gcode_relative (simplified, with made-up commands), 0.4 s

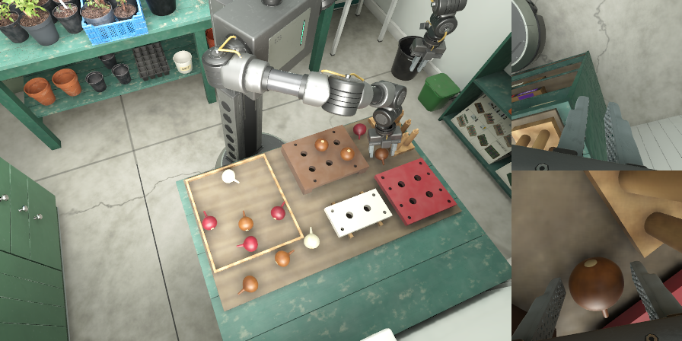R 586 70 39, 28 1 -96, 74 63 22, 69. L 484 420 168, 0 0 -100, 83 56 0, 19. Base. Camera 645 -736 1068, -32 35 -88, 74 67 0

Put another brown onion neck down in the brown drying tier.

T1 G91 G1 X0.1 Y0.0 Z-0.4 A0.0 B0.0 C0.0 S47.1
